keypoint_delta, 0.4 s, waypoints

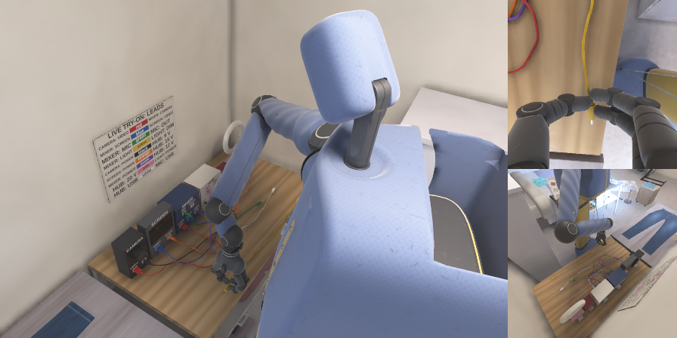R -41 1190 826, -2 100 -2, 87 1 -49, 0, tips 0 -14 158, 15 5 159, -15 13 160. Base. Camera 1234, 3 61 79, 100 -4 0

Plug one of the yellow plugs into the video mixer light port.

R485462545500500503493500494t500511494i500490495m500488495 B500500500
